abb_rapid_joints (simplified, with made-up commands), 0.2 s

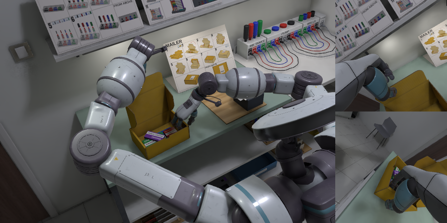R joints 117 35 -78 102 88 -59 -30, 752 48 869, 26 0 -97, -1 100 0, 32, tips 22 32 153, 30 85 154, 6 84 154. L joints 150 43 -94 92 73 -75 55, 885 190 1140, 13 1 -99, -99 -6 -13, 26, tips 21 -34 153, 30 -80 154, 6 -81 154. Torso joints 283. Base. Camera -228 524 1879, 71 -29 -64, -46 -88 -11
T_ROB_R: MoveAbsJ [116.7,34.6,-78.0,102.2,87.9,-58.8,-30.0], v10, fine, tool0;
T_ROB_R: g_MoveTo 32.1;
T_ROB_R: Set_thumb [21.7,31.9,153.1];
T_ROB_R: Set_index [30.0,84.7,154.3];
T_ROB_R: Set_middle [6.0,84.1,154.4];
T_ROB_L: MoveAbsJ [150.4,43.1,-93.9,92.1,72.5,-75.1,55.1], v10, fine, tool0;
T_ROB_L: g_MoveTo 25.5;
T_ROB_L: Set_thumb [21.3,-34.4,152.9];
T_ROB_L: Set_index [30.2,-79.5,154.4];
T_ROB_L: Set_middle [6.0,-81.1,154.3];
Set_torso [282.8];
Set_base [0.0,0.0,0.0];

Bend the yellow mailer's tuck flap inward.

T_ROB_R: g_MoveTo 24.8;
T_ROB_R: Set_thumb [21.7,35.9,153.1];
T_ROB_R: Set_index [30.0,80.8,154.3];
T_ROB_R: Set_middle [6.0,79.1,154.4];
T_ROB_L: MoveAbsJ [149.1,43.8,-94.1,93.7,71.2,-74.4,56.4], v100, fine, tool0;
T_ROB_L: g_MoveTo 19.0;
T_ROB_L: Set_thumb [21.2,-36.7,153.0];
T_ROB_L: Set_index [30.2,-75.5,154.4];
T_ROB_L: Set_middle [6.0,-76.1,154.3];
